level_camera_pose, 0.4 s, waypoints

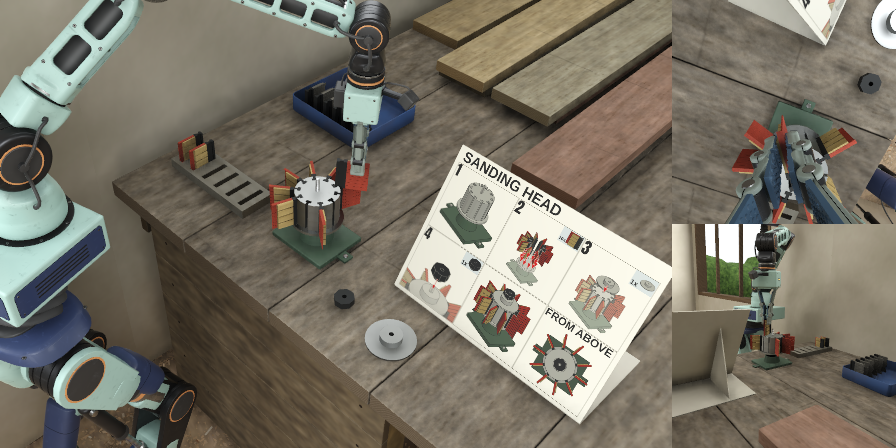R 68 898 1144, -2 100 1, -15 1 -99, 8. Base. Camera 1105, 2 68 74, 100 -3 0
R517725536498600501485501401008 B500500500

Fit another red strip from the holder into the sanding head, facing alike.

R517731536499600501485501401000
